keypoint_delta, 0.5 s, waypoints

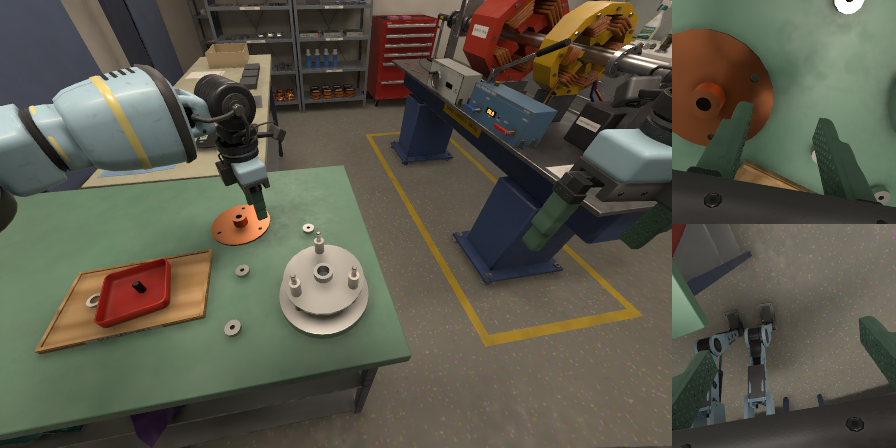R 292 217 197, 0 100 0, 100 0 3, 110. L -169 348 405, 1 100 -1, 56 -1 -83, 48. Base. Camera 450, 0 70 71, 100 0 0

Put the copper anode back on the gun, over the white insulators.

R500501500500499500500499500 L429548547498501500502500503 B500500500
